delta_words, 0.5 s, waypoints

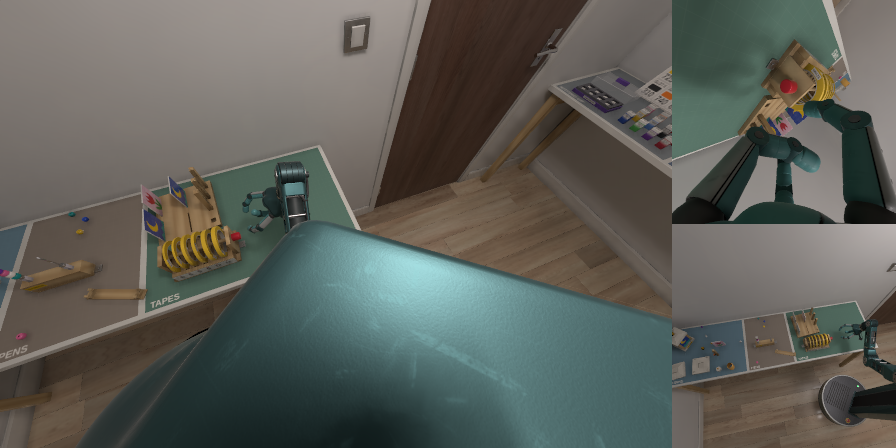R -256 614 354, -79 59 -15, -51 -78 -37, 50, tips 0 29 107, 30 17 153, -30 18 152. Base. Head -72 61. Camera 740, 0 88 48, 100 0 0

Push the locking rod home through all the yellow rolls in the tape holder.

done
